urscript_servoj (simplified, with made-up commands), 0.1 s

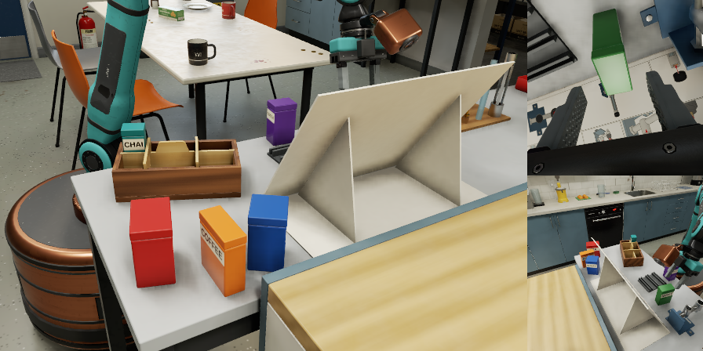R joints 5 13 83 -16 70 51, 837 -122 989, 22 -29 -93, 79 62 0, 60. Base. Camera 951 -1111 1334, -27 83 -49, 94 33 3
servoj([0.0804, 0.2209, 1.4474, -0.2870, 1.2245, 0.8912])
rq_move(116)
set_base([0.000, 0.000, 0.0000])

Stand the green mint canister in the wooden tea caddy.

servoj([0.0852, 0.2276, 1.4631, -0.2881, 1.2017, 0.8931])
set_base([0.000, 0.000, -0.0001])
